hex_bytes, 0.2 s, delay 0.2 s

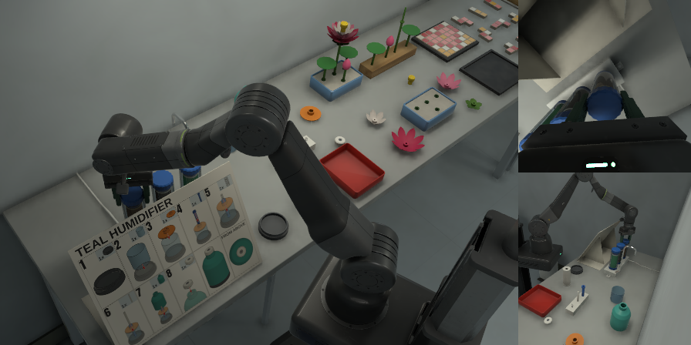R -248 1093 852, 0 100 0, -99 0 -16, 57. Base. Camera 1251, 4 75 66, 100 -6 0

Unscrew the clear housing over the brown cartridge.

8008008007FF8007EF917800800800
